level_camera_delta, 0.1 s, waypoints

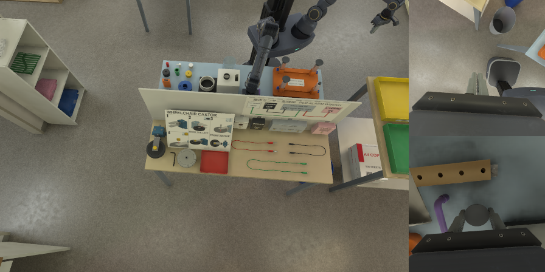R 292 1535 858, 0 100 0, -100 0 9, 52. L 1136 1313 1267, 0 100 0, -95 0 -32, 2. Base. Camera 1570, -1 93 36, 100 1 0

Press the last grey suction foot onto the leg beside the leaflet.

R520433520500501500490 L501500501500500500504 B500500501
